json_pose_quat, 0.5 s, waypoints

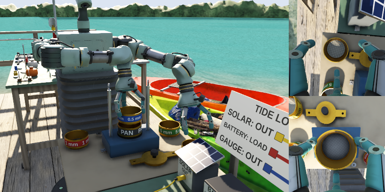R 489 91 161, 28 -1 -96, -48 -87 -14, 100, tips 0 -62 147, 50 26 147, -49 26 147. L 663 308 120, 38 3 -93, 54 -82 19, 122, tips 0 70 147, 60 -35 147, -60 -34 147. Base. Camera 1502 -247 579, -88 36 -31, 38 93 0
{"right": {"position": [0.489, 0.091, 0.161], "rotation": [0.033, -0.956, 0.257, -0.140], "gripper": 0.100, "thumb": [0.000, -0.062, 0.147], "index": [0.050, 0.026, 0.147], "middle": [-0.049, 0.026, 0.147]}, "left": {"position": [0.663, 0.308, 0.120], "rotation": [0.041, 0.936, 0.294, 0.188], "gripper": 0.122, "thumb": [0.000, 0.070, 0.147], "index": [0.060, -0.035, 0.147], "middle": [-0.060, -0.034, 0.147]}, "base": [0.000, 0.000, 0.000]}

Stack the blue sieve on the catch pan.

{"right": {"position": [0.489, 0.090, 0.147], "rotation": [0.033, -0.955, 0.257, -0.144], "gripper": 0.085, "thumb": [0.000, -0.047, 0.147], "index": [0.034, 0.013, 0.146], "middle": [-0.032, 0.013, 0.145]}, "left": {"gripper": 0.123, "middle": [-0.060, -0.035, 0.147]}}
